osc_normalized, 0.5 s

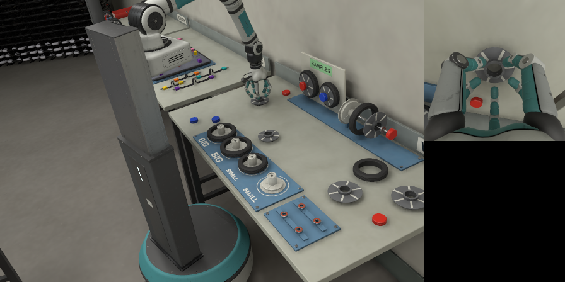R 592 7 50, 0 0 -100, 76 65 0, 60, tips 0 -38 146, 36 -12 146, 22 31 146, -22 31 146, -36 -11 147. Base. Camera -636 -1384 957, 46 72 -53, 77 -61 -17

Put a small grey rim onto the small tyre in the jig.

[0.001, -0.003, -0.049, 0.000, 0.000, 0.000, 0.25, 0.000, 0.000, 0.000, 0.000, 0.000, 0.000, 0.000, 0.000, 0.000, 0.000, 0.000, 0.000, 0.000, 0.000, 0.000, 0.000, 0.000, 0.000]
